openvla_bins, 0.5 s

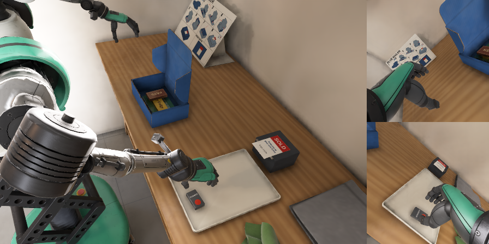R 37 181 852, -7 66 75, 84 -36 40, 47, tips 15 16 124, 21 78 125, 4 78 125, -13 79 122, -27 81 109. L -267 -400 1302, 18 67 72, -96 29 -2, 84, tips 15 3 125, 21 -96 126, 4 -97 126, -13 -97 121, -28 -97 106. Base. Camera 1573, 5 -72 -69

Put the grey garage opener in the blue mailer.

129 144 138 128 128 127 126 128 128 128 128 128 128 128 128 128 128 128 128 128 128 128 128 128 128 128 128 128 221 128 128 128 128 128 128 128 128 128 128 128 128 128 128 128 128 128 128
